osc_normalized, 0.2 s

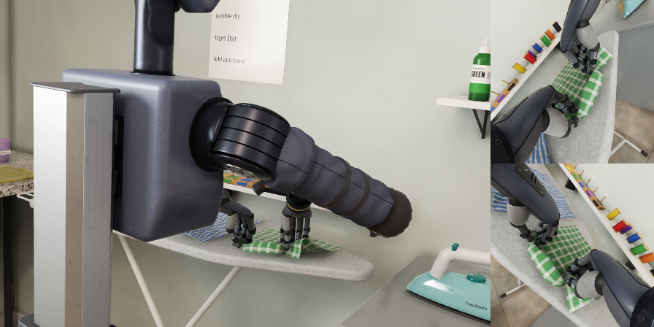R 547 30 911, 0 0 -100, 77 63 0, 0, tips 16 48 121, 24 57 126, 3 57 125, -12 52 121, -27 53 109. L 504 153 892, 10 -4 -99, -94 33 -11, 3, tips 15 -43 122, 21 -59 124, 4 -62 124, -13 -59 122, -28 -61 109. Base. Camera -639 -814 1403, 75 63 -19, 66 -75 7

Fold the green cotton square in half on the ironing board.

[0.000, 0.000, 0.000, 0.000, 0.000, 0.000, 1.00, 0.000, 0.000, 0.000, 0.000, 0.000, 0.000, 0.000, 0.000, 0.000, 0.000, 0.000, 0.000, 0.000, 0.000, 0.000, 0.000, 0.000, 0.000, 0.000, 0.000, 0.000, 0.81, -0.003, 0.039, 0.011, 0.000, -0.007, 0.008, 0.000, 0.007, 0.001, 0.000, 0.011, 0.000, 0.006, 0.011, 0.000, 0.000, 0.000, 0.000]
